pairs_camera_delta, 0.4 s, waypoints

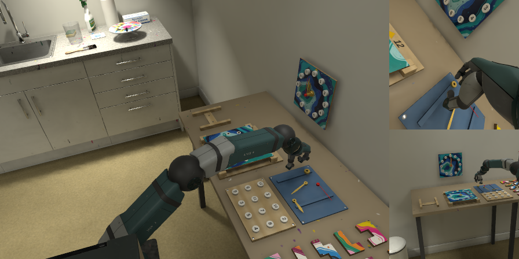R 393 136 1123, 9 80 60, 85 -37 37, 23, tips 16 21 106, 17 73 108, 6 44 74. Base. Camera 872, -9 -79 -61

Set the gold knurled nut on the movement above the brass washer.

position x=-4 y=-6 z=+8 rotation rx=-0.5 ry=+0.5 rz=+0.1 grip=+1 thumb thumb_x=+0 thumb_y=+0 thumb_z=+1 index index_x=+0 index_y=+0 index_z=+0 middle middle_x=+0 middle_y=+0 middle_z=+0 | base forward=+89 left=-5 turn_left=-7.0
